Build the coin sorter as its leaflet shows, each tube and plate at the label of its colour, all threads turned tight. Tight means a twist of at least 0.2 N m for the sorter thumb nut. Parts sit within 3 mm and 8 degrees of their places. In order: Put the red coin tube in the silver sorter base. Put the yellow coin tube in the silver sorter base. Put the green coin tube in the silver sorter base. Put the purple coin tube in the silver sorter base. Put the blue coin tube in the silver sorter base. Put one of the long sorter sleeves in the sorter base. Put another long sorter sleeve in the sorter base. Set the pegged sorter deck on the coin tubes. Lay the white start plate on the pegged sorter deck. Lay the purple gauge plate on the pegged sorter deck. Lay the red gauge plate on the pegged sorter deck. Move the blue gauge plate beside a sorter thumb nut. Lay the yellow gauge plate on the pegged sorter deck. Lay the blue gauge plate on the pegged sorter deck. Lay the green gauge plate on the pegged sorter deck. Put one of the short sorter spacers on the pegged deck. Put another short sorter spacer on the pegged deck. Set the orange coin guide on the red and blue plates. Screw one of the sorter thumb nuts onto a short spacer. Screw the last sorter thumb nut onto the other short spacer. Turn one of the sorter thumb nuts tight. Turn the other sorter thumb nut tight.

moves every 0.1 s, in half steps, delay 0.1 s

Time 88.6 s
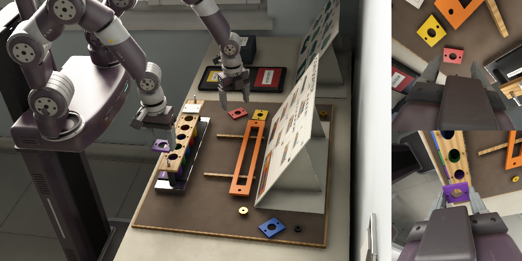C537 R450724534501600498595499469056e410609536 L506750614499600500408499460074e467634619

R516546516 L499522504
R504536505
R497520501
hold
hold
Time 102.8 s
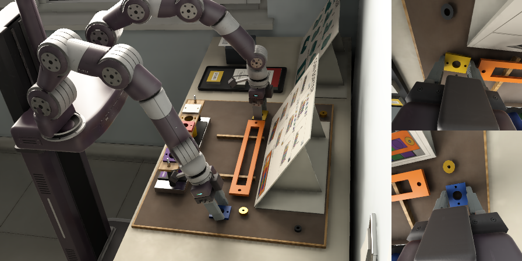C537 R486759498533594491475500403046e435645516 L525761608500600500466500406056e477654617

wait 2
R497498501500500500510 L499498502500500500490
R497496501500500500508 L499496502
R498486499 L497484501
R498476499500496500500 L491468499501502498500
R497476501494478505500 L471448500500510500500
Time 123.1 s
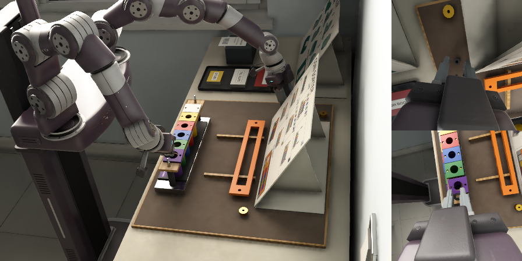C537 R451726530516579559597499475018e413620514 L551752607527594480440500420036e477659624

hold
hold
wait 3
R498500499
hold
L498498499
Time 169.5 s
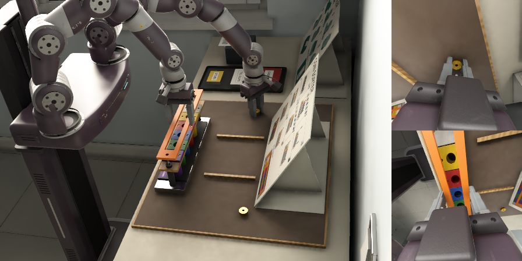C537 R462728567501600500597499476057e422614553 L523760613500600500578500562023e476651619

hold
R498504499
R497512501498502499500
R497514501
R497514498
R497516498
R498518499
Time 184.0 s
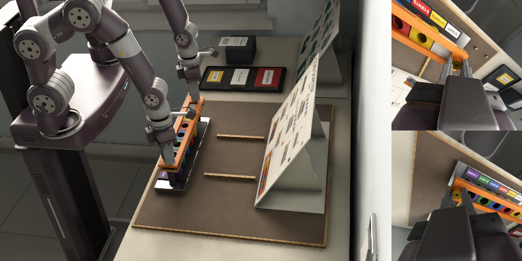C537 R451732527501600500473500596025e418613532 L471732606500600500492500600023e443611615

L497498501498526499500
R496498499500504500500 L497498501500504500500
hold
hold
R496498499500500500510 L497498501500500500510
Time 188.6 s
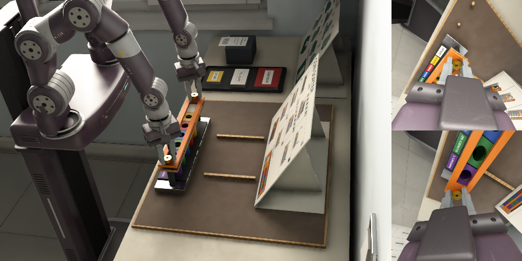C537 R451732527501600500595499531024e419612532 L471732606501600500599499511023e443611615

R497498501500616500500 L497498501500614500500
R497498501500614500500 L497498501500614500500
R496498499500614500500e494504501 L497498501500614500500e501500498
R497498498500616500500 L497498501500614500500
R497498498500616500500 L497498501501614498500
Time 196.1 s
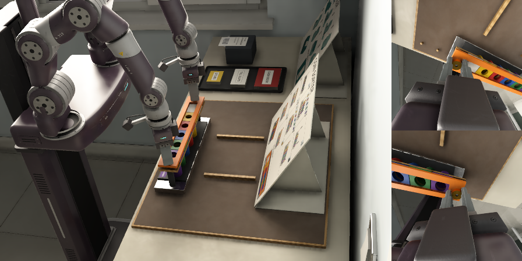C537 R451732527501600500509500400024e419613532 L471732606501600500490500401023e444611615

R498500499500614500500 L496498502502614501500
R498500499500614500500 L496498502502614501500
R498498499500614500500 L496498502503614499500
R498498499500614500500 L496498502503614499500
R498500499500614500500 L496498502503614499500
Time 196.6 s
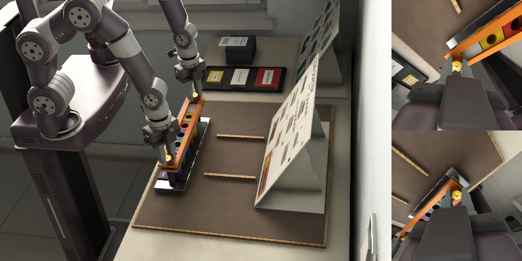C537 R451732527501600500418500443024e419613532 L471732606501600499409500460023e444612615

R498500499500614500500 L498498503503616499500
R497500498500614500500 L498498503501616498500
R497500498500614500500 L498498503501614498500
R497498498499616502500 L498498503501614498500
R497498498499616502500 L498498503501614498500
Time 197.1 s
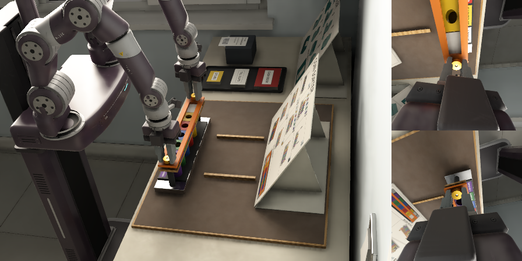C537 R451732527501600500410501543024e419613532 L471732606500600499420501560023e444612615

R497500498500614500500 L499498502501614498500
R497500498500614500500 L499498502501614498500
R496500499500606500500 L499498502501606498500
R496500499500568500500 L499498502501568498500
L499498502501526498500
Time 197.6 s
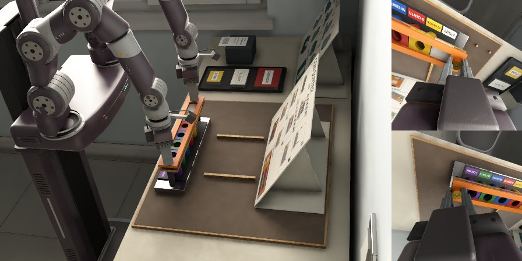C537 R451732527501600500491500600024e419612532 L471732606500600500509500600023e444612615

hold
hold
R496498499499500502510 L499498502501500498510
R496498499499500502509
L499498502
hold
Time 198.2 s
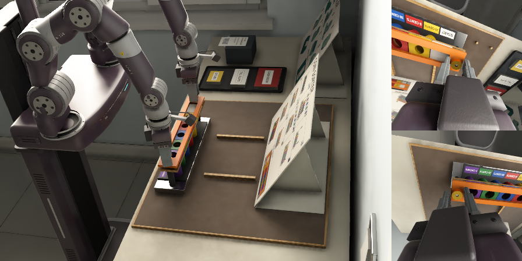C537 R451732527500600500493500600034e419612532 L471732606500600500512500599033e444612615

R500500500500474500500 L500498500500474500500
R500500500500428500500 L498498499500430500500
R499498502500398500500 L497498501498398499500
R497498501500388500500 L497498501498386499500
R497498501500386500500 L497498501500384500500
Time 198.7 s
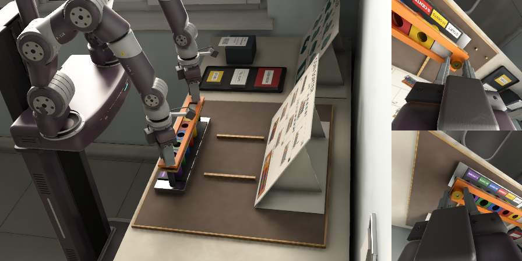C537 R451732527500600499451501587033e420613532 L471732606501600500468500595033e444611615

R497498501500384500500 L497498501500386500500
R497498501500384500500 L499500502500386500500
R498498499500386500500 L499500502500386500500
R500498500500386500500 L498498499500386500500
R499500502500386500500 L498498499498386499500
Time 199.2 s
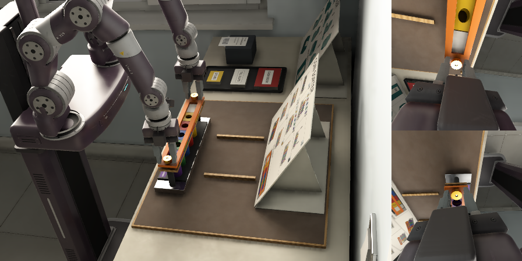C537 R451732527501600499400501499033e420612532 L471732606501600500402501519033e444612615

R497500501500386500500 L497498501498386499500
R497498501500386500500 L497498501499386502500
R500498500500386500500 L499498502499386502500
R500498500500386500500 L499498502500384500500
R497498501500386500500 L497498501500384500500
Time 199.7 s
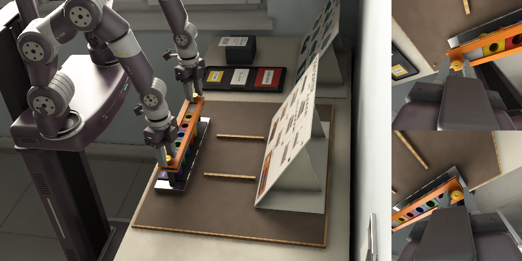C537 R451732527501600499451500413033e420612532 L471732606501600499435500424033e444612615

R497498501500386500500 L498498499500386500500
R497498501500386500500 L498500499498386499500
R497500501500386500500 L497500501498386499500
R497500501500386500500 L497498501500386500500
R497498501498384499500 L499498502500386500500
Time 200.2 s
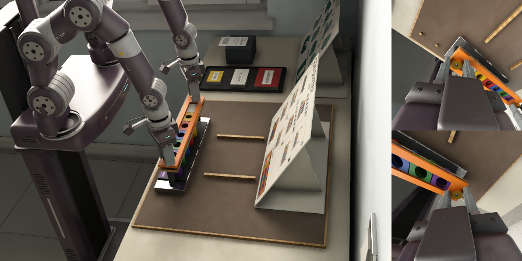C537 R451732527501600500552499414033e420612531 L471732606501600500535499406033e444612615

R498498499498384499500 L499498502500386500500
R497498501500386500500 L497498501498386499500
R499498502500386500500 L498498499498386499500
R500498500498386499500 L497498501500386500500
R498500499498386499500 L499498502500386500500
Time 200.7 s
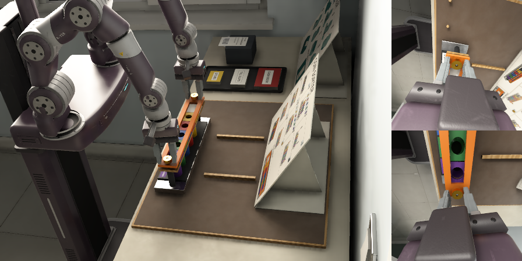C537 R451732527501600500600499504033e420612531 L471732606501600500599499484033e443612615

R497500501500386500500 L500498500500386500500
R497498501500412500500 L498498499500410500500
R499498502500456500500 L497500501500456500500
R497498501500488500479 L497500501500488500480
L497498501
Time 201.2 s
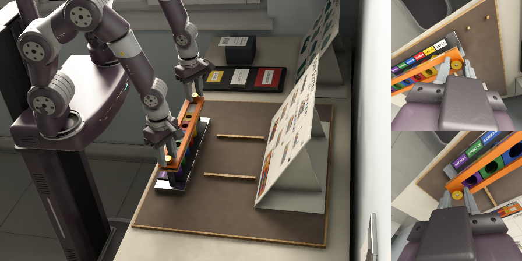C537 R451732527501600500565500576033e420612532 L471732606500600500578500562033e444612615

hold
hold
R497498501500526500500 L499498502499526497500
R497498501500570500500 L499498502499572497500
R497498501500604500500 L499498502500602500500
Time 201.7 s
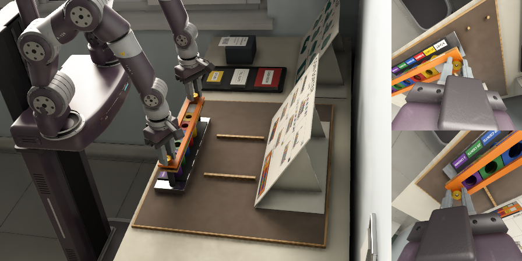C537 R451732527501600500570500572024e420612532 L471732606501600500582500557023e444612615

R497498501500614500500 L497498501500612500500
R497498501500614500500 L497498501501614498500
R497498501500614500500 L497498501501614498500
R497498501500616500500 L497498501501614498500
R497498501500616500500 L497498501501614498500
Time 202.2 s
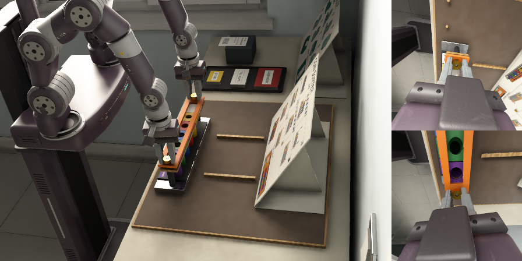C537 R451732527501600500598499479024e420612532 L471732606501600500592499461023e443612615

R497498501500614500500 L497498501500616500500
R498498499500614500500 L497498501502616501500
R498498499500614500500 L497498501503614499500
R498498499500616500500 L497498501501614498500
R498498499500616500500 L497498501500614500500
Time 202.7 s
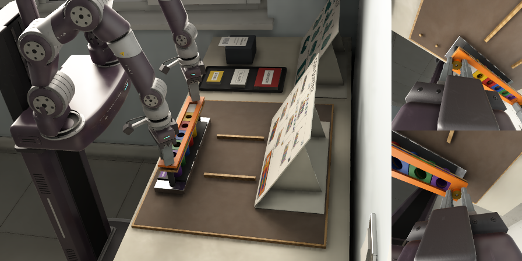C537 R451732527501600500530499405024e420612532 L471733606501600499511499401023e444612615

R498498499500614500500 L497498501502614501500
R498498499500614500500 L496498502503614499500
R498498499498616499500 L496498502503614499500
R498498499498616499500 L496498502503614499500
R497498501500614500500 L496498502503616499500
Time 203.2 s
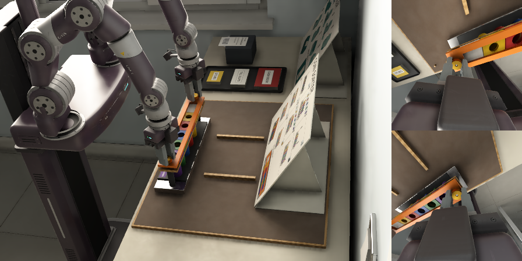C537 R451732527501600499431500428023e420612532 L471733606501600499419500441023e444612615

R497498501500614500500 L498498503501616498500
R498498499500614500500 L498498503501614498500
R498498499500614500500 L499498502501614498500
R498498499500616500500 L499498502501614498500
R498498499500616500500 L499498502501616498500
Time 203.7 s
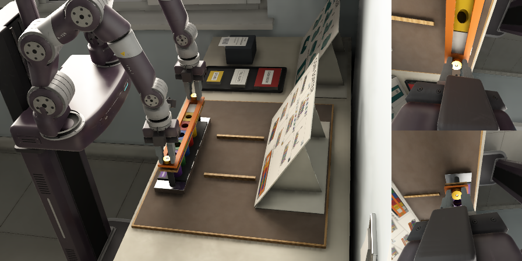C537 R451732527500600500403500525023e420612532 L471733606500600499409501541023e444612615

R498498499500616500500 L499498502501616498500
R498498499500614500500 L499498502501614498500
R498498499500614500500 L499498502501614498500
R498498499500590500500 L499498502501590498500
R498498499500546500500 L499498502501546498500
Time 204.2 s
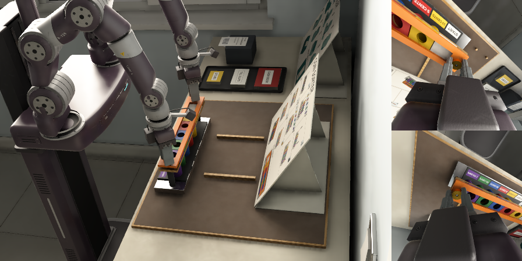C537 R451732527501600500474500597023e420612531 L471733606500600500491500600023e444612615

hold
hold
R498498499500498500510 L499498502501500498510
hold
hold
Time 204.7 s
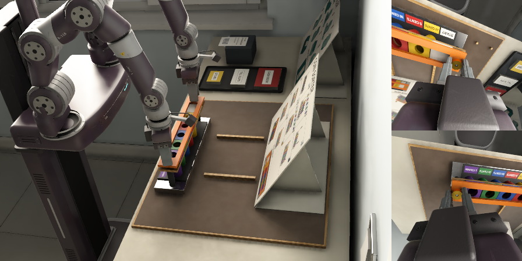C537 R451732527501600500494500600033e420612531 L471733606500600500511500599033e444612615

hold
R499500502500492500500 L497498501500492500500
R497500501498452499500 L497498501498452499500
R497498501498410499500 L499498502498408499500
R497498501500390500500 L499498502500388500500
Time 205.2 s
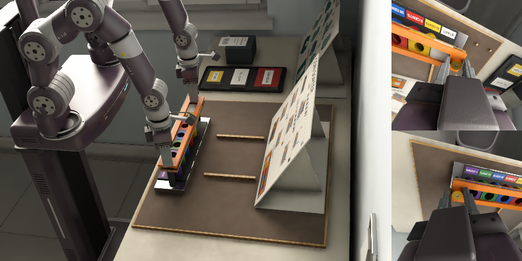C537 R451732527501600500479501598033e421612532 L471733606501600500497500600033e444612615

R499498502500384500500 L498498499500384500500
R500498500500384500500 L498498499500384500500
R497498501500384500500 L498498499500384500500
R497498501500384500500 L497498501500384500500
R497498501500384500500 L497500501500384500500
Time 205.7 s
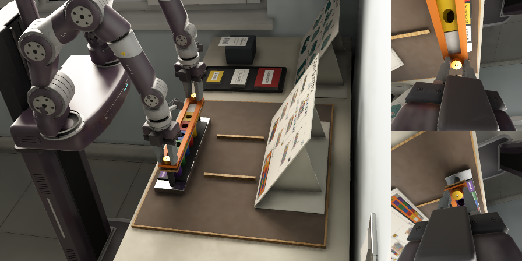C537 R451732527501600499405501531033e421612532 L471732606501600500411501546033e444612615

R497498501500384500500 L499500502498384499500
R497500501500384500500 L500498500498384499500
R500500500500384500500 L497498501500384500500
R498498499500384500500 L497498501500384500500
R497498501500386500500 L497498501500384500500
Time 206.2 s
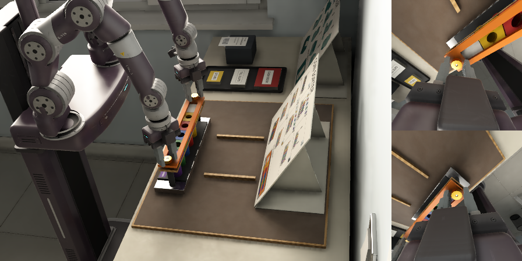C537 R451732527501600500427501431033e421612532 L471733606501600500417501444033e444612615

R497498501500386500500 L499498502497384501500
R499498502500384500500 L500498500498384499500
R499498502498384499500 L498498499500386500500
R497498501498384499500 L497498501500386500500
R497498501500384500500 L497498501498384499500
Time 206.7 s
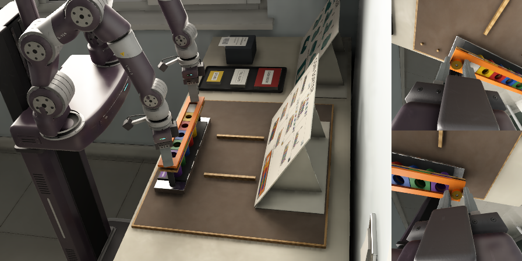C537 R451732527501600500525499403033e421612532 L471733606501600500509500400033e444612615

R498498499500384500500 L497498501498384499500
R498500499498384499500 L497500501500384500500
R497500501498384499500 L499500502500384500500
R499498502500392500500 L497498501498392499500
R499498502500432500500 L497498501498432499500
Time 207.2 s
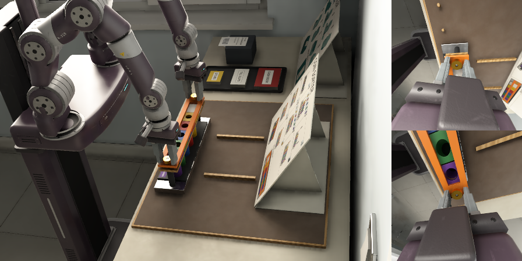C537 R451732527501600500597499476033e421612531 L471733606501600500592499460033e444612615

R497498501500474500480 L497498501500474500480
hold
hold
hold
R498498499500508500500 L498498499500508500500
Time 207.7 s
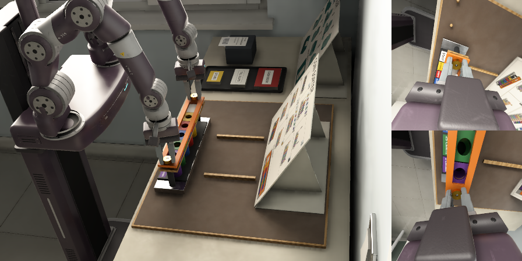C537 R451732527501600500600499507023e421612531 L471733606501600500599499490023e443612615

R498498499500546500500 L498498499500548500500
R498498499500588500500 L498498499500590500500
R498498499500608500500 L497498501500610500500
R498498499500610500500 L497498501500614500500
R498498499500610500500 L497498501500614500500
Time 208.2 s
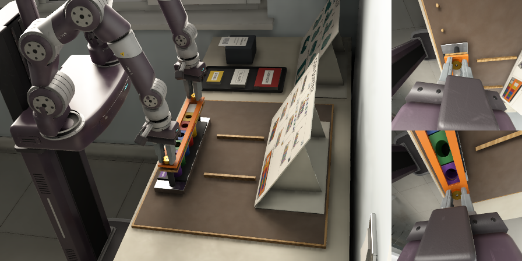C537 R451732527501600500589499455023e421612531 L471733606501600500580499440023e443612615

R498498499500610500500 L497498501500614500500
R498498499500610500500 L497498501500614500500
R498498499500612500500 L497498501503614499500
R498498499500612500500 L497498501501614498500
R498498499500612500500 L497498501500614500500
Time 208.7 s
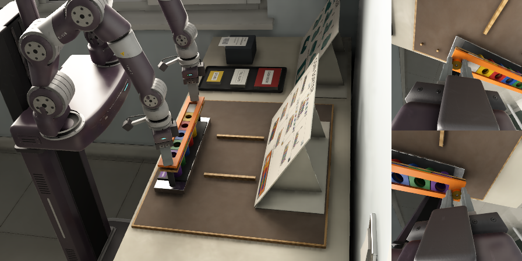C537 R451732527501600499508499400023e421612532 L471733606501600499487500401023e443612615

R498498499500610500500 L497498501502614501500
R498498499500610500500 L496498502503614499500
R498498499500612500500 L498498503503614499500
R498498499500612500500 L498498503503616499500
R498498499500610500500 L498498503501616498500
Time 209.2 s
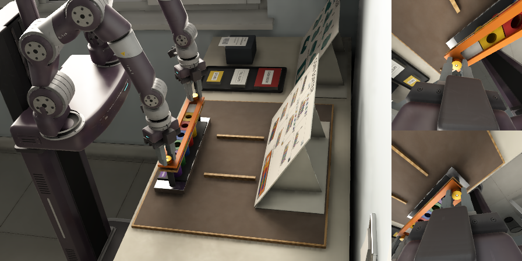C537 R451732527501600499419500442023e421612532 L471733606501600499407500462023e444612615

R498498499500610500500 L498498503501614498500
R498498499500612500500 L499498502501614498500
R498498499500606500500 L499498502503608499500
R498498499500570500500 L499498502503570499500
L499498502500528500500
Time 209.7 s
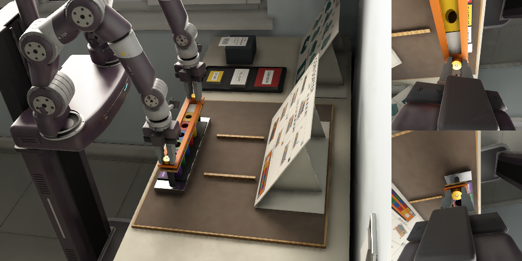C537 R451732527500600500407500536024e421612532 L471733606500600500420501559023e444612615

hold
hold
R499498502498502499516 L499498502500502500517
hold
hold
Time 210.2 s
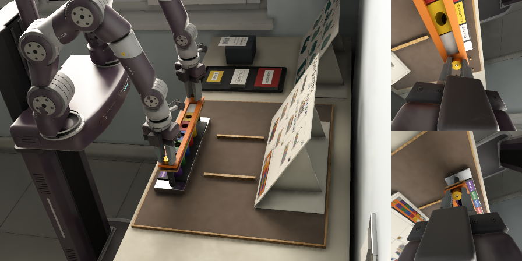C537 R451732527500600499411501547036e421612532 L471733606500600500427500568037e444612615

hold
R497496501
R497486501 L497486501
R498470499 L499468502
R498444496 L499442504
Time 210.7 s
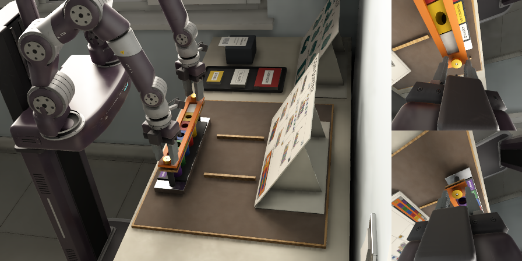C537 R451731527501600499412501547040e420611532 L471731606500600500427500569040e443611616

R494424488 L501424513
R487424469502500501500 L506424533
R485436451 L511436551
R489456453 L511456547
R491474467 L509474533
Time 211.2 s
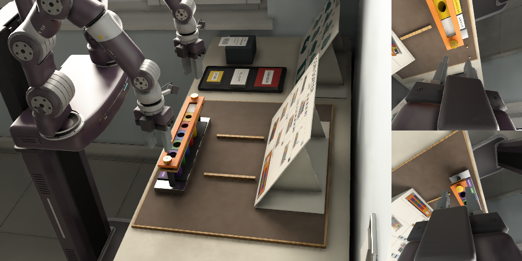C537 R449713519501600500412501547040e407603531 L473713614501600499427501569040e432602622

R495488482 L505488518
hold
hold
hold
hold
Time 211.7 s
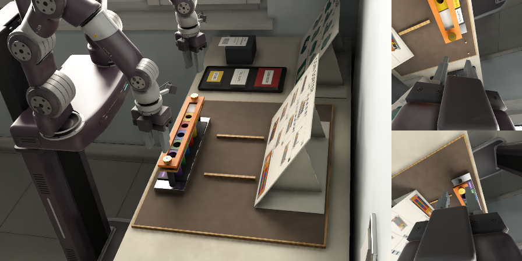C537 R448711516500600500412500547040e405601530 L474711617500600500427500569040e430601624

hold
hold
hold
hold
hold
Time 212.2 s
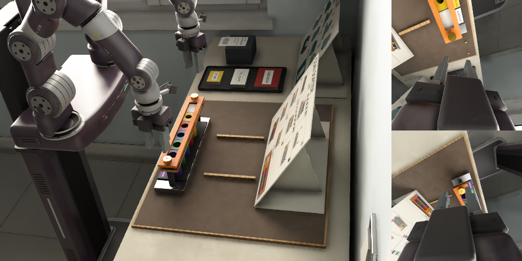C537 R448711516500600499412500547040e405601530 L474711617500600500427500569040e430601624

done
